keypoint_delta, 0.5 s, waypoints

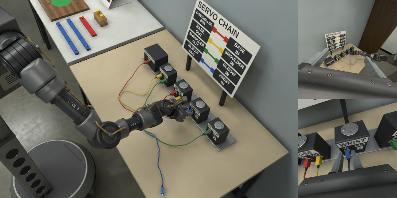R 192 1137 823, 66 64 39, 51 0 -86, 26. L -399 546 1112, 91 29 -29, -32 5 -95, 110. Camera 1199, 0 78 62, 100 0 0

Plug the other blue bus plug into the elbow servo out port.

R455462480534500452507500442 L500500500
